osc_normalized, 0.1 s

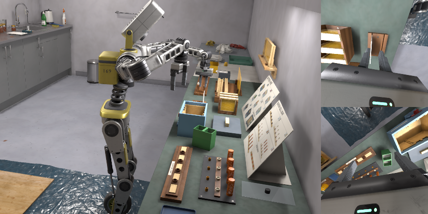R 330 -300 328, 0 0 -100, 49 87 0, 110. L 527 274 177, 1 2 -100, -95 30 0, 25. Base. Camera 242 -1986 810, 0 94 -34, 100 2 6

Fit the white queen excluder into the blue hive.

[0.000, 0.000, 0.000, 0.000, 0.000, 0.000, -1.00, 0.035, 0.059, -0.026, -0.017, 0.009, 0.070, 0.54, 0.000, 0.000, 0.000]
